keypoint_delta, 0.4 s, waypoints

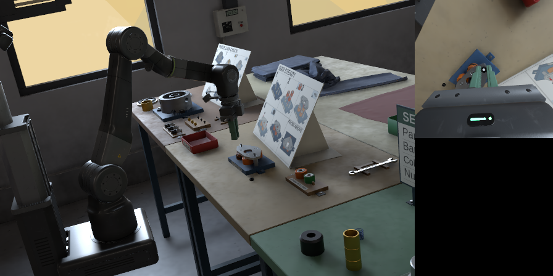R -1 603 1715, 0 100 0, 36 0 93, 12. Base. Camera 697, -6 33 94, 99 17 0

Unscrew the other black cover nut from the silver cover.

R450535532495499519504499483 B500500500
